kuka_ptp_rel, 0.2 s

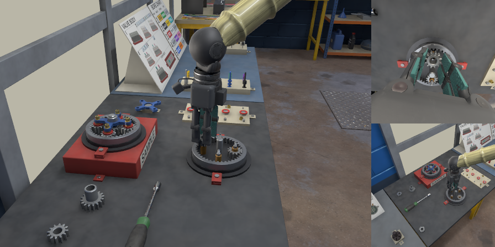R joints 138 39 33 113 -62 -59 49, 681 -244 77, 1 0 -100, -2 -100 0, 35. Torso joints 561. Base. Camera 456 475 509, 32 -82 -47, -93 -36 0

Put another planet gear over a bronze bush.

PTP_REL {A1 -0.14, A2 -0.23, A3 -0.13, A4 0.03, A5 -0.03, A6 0.34, A7 0.61}
GRIP(0.0)
